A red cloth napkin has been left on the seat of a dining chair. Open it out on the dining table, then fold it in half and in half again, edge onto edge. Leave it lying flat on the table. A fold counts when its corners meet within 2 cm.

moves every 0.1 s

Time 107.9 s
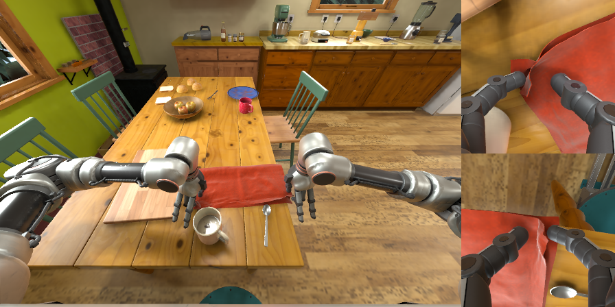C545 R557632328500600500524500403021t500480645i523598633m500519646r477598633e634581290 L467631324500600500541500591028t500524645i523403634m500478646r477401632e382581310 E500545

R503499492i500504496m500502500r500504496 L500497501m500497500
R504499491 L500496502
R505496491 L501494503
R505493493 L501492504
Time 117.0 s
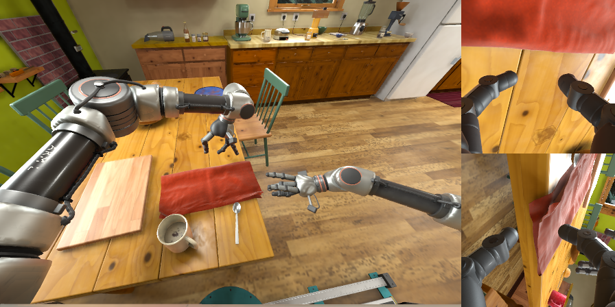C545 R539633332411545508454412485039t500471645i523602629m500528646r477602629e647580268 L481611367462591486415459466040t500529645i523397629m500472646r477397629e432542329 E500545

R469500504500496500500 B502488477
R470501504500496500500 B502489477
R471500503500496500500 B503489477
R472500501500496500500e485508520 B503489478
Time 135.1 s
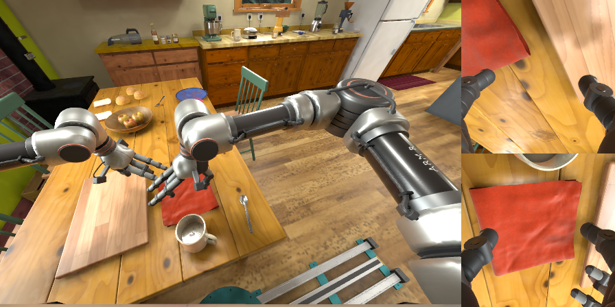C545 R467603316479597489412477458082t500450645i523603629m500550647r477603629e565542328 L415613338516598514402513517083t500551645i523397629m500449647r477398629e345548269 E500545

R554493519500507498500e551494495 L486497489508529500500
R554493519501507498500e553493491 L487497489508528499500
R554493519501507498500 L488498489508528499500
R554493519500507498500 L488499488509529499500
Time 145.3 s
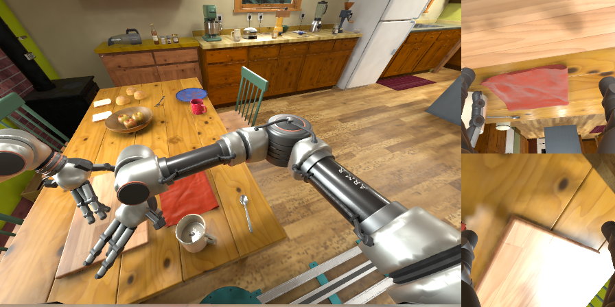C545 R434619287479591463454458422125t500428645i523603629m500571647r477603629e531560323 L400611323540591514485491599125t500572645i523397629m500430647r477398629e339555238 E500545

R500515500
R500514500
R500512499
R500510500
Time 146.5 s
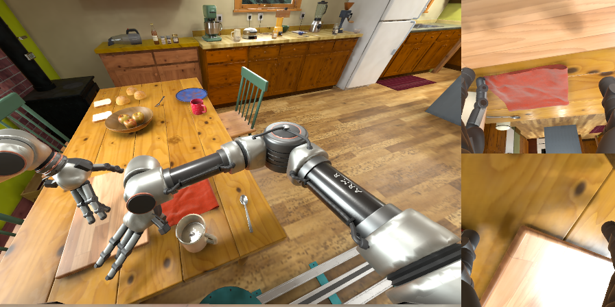C545 R434627287479591464454458422123t500430646i523603629m500571647r477603629e531565322 L400611323540591514485491599125t500572645i523397629m500430647r477398629e339555238 E500545

hold
R501501502t500497499
hold
Rt500497499
hold
R500499500t500497499
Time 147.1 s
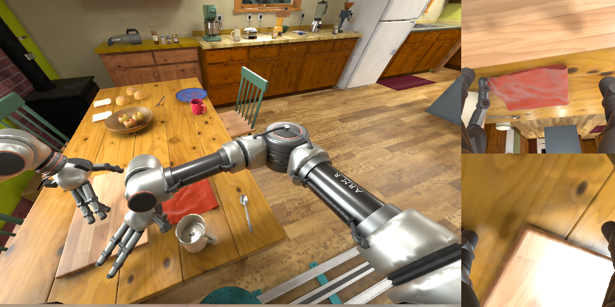C545 R435627288479591464454458422125t500429645i523603629m500571647r477603629e532565322 L400611323540591514485491599125t500572645i523397629m500430647r477398629e339555238 E500545

R500496500
R500493500
R501491500t500501500
R500488500e500491501
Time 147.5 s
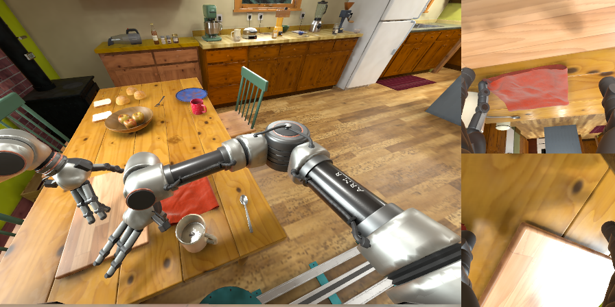C545 R435624288479591464454458422126t500427645i523603629m500571647r477603629e532564323 L400611323540591514485491599125t500572645i523397629m500430647r477398629e339555238 E500545

R500485501e499489501
R500482500e500490501
R500481500e500489501
R500484500
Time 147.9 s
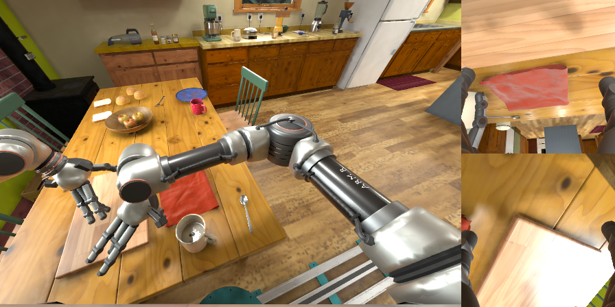C545 R435617288479591464454458422125t500428645i523603629m500571647r477603629e532559323 L400611323540591514485491599125t500572645i523397629m500430647r477398629e339555238 E500545

R500490500
R500495500
hold
hold
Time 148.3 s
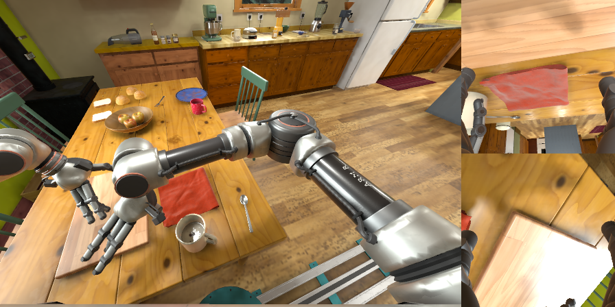C545 R435614288479591464454458422125t500428645i523603629m500571647r477603629e532557323 L400611323540591514485491599125t500572645i523397629m500430647r477398629e339555238 E500545

R505492505
R511483510
R518474515 L501500500
R524468520
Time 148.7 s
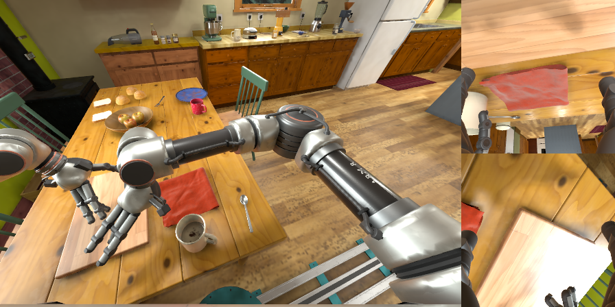C545 R439607292478591464454458422125t500428645i523603629m500571647r477603629e537554325 L400611323540591514485491599125t500572645i523397629m500430647r477398629e339555238 E500545

R530468523500502500500
R535473524501504499500
R540481524502507497500e540482505
R543488523502510496500e543482503
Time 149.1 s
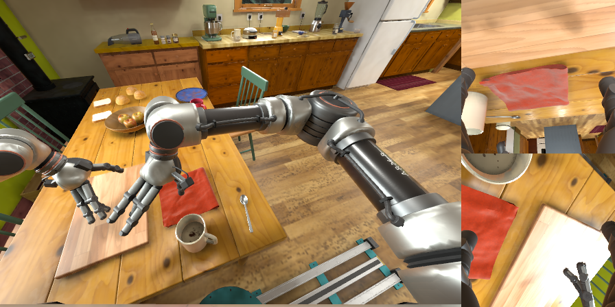C545 R454595302477592467449460424125t500428645i523603629m500571647r477603629e553547328 L400610323540591514485491599125t500572645i523397629m500430647r477398629e339555238 E500545

R545491523502511496500
R546493523503511496500
R546495522503511496500
R545495522502511496500
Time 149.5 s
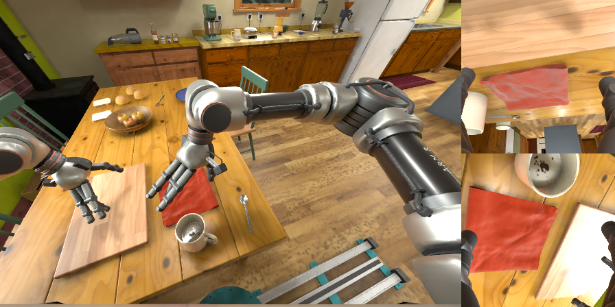C545 R472592311477594474436465431125t500428645i523603629m500571647r477603629e574542327 L400610323540591514485491599125t500572645i523397629m500430647r477398629e339555238 E500545

R545494523502511497500e544492492
R546494523503511496500e542491490
R546495522503511496500e539492488
R545495522503511496500e538493486
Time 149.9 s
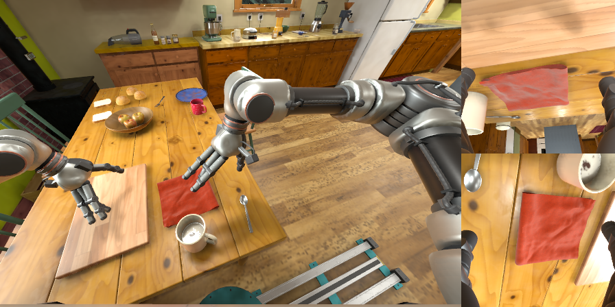C545 R492590321478596481424471442125t500428645i523603629m500571647r477603629e593540323 L400611323540591514485491599125t500572645i523397629m500430647r477398629e339555238 E500545

R545495523503511496500e537493484
R543495522503510496500e534495484
R537495518502509497500e529496485
R529496514502507498500
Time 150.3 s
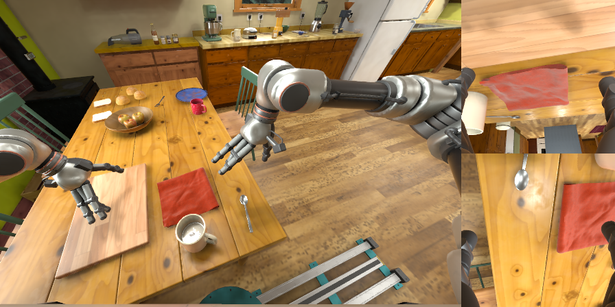C545 R511588331480597489414477454125t500428645i523603629m500571647r477603629e608538316 L400611323540591514485491599125t500572645i523397629m500430647r477398629e339555238 E500545

R518498509501505498500
R509499505
hold
hold
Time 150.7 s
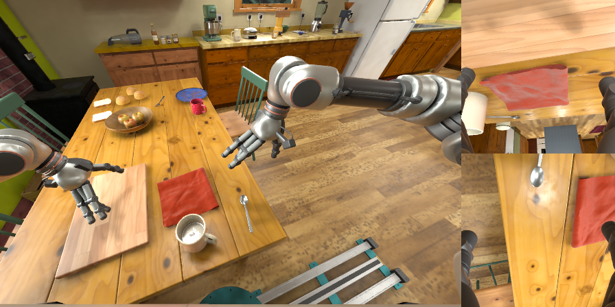C545 R519587334481598491411479460125t500428645i523603629m500571647r477603629e612538313 L400611323540591514485491599125t500572645i523397629m500430647r477398629e339555238 E500545

hold
hold
hold
hold
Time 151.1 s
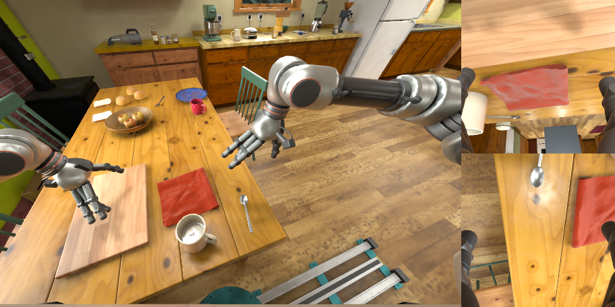C545 R519587334481598491411479459125t500428645i523603629m500571647r477603629e611537314 L400611323540591514485491599125t500572645i523397629m500430647r477398629e339555238 E500545

hold
hold
hold
hold
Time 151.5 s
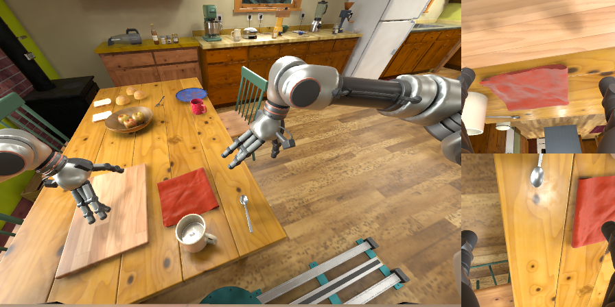C545 R519587334481598491411479459125t500428645i523603629m500571647r477603629e611537314 L400611323540591514485491599125t500572645i523397629m500430647r477398629e339555238 E500545

done
